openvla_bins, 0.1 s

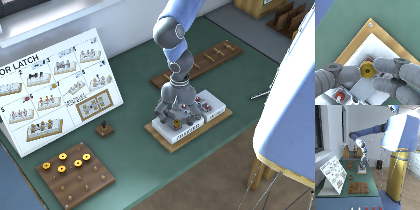R 67 57 1408, -1 71 70, -97 -18 17, 17, tips 0 -22 159, 15 17 160, -15 18 160. Base. Camera 1111, 1 -71 -71

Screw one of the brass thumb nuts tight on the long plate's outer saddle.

128 128 128 128 128 128 36 128 129 128 128 128 128 128 128 128 128 128 128
